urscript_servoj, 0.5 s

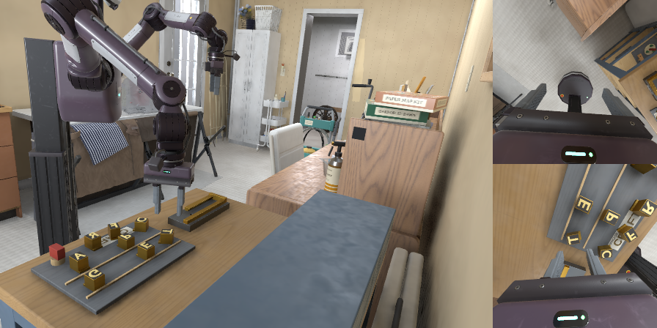R joints 0 123 -40 97 -47 28 23, 311 -609 92, 0 0 -100, -96 28 0, 44. L joints 142 6 -126 80 -74 55 155, 510 46 330, 0 0 -100, 0 -100 0, 110. Torso joints 721. Base. Camera 288 -1376 456, 25 92 -29, 97 -24 9
servoj([-0.0061, 2.1394, -0.6947, 1.6897, -0.8173, 0.4890, 0.3937]) # right
rq_move(154) # right
servoj([2.4747, 0.1011, -2.1970, 1.3906, -1.2962, 0.9651, 2.6993]) # left
rq_move(0) # left
set_torso([0.721])
set_base([0.000, 0.000, 0.0000])

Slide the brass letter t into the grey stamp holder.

servoj([-0.0719, 2.1242, -0.7095, 1.6296, -0.7519, 0.5051, 0.2912]) # right
servoj([2.4742, 0.1017, -2.1970, 1.3915, -1.2959, 0.9644, 2.6997]) # left
set_base([0.000, 0.000, 0.0005])
